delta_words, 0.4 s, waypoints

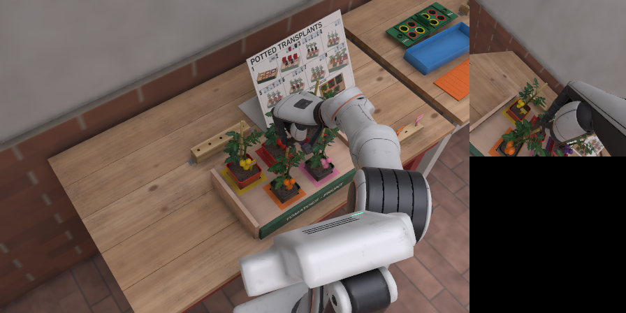R 146 1038 791, 0 100 9, -69 -7 73, 0, tips 21 58 176, 24 73 178, 9 61 104, -14 57 92, -30 55 84. Base. Camera 2119, 0 82 58, 100 0 0

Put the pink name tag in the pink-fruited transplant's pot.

R up 5 open 1t501510497i502490497m500499496r500500497l501501497 B500500500
